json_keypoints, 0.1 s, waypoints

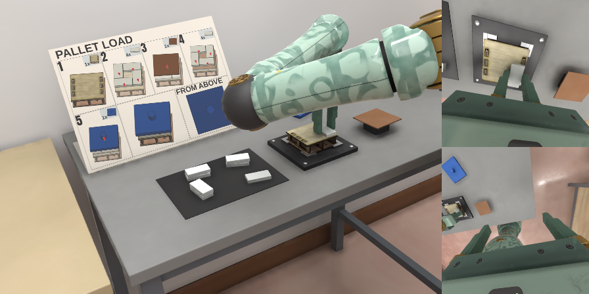R 425 -181 345, 0 0 -100, 0 -100 0, 110. L 415 179 55, 1 0 -100, -2 -100 0, 27. Camera -325 794 539, 79 -37 -48, -47 -88 -9
{"right": {"points": [425.3, -181.0, 465.3, 425.1, -116.0, 345.3, 425.2, -246.0, 345.3]}, "left": {"points": [413.9, 178.7, 175.3, 414.3, 155.3, 55.2, 415.3, 202.3, 55.3]}}

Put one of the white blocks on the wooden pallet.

{"right": {"points": [425.2, -180.9, 465.3, 425.1, -115.9, 345.3, 425.1, -245.9, 345.3]}, "left": {"points": [414.0, 178.9, 175.5, 413.5, 152.2, 55.5, 414.5, 205.0, 55.4]}}
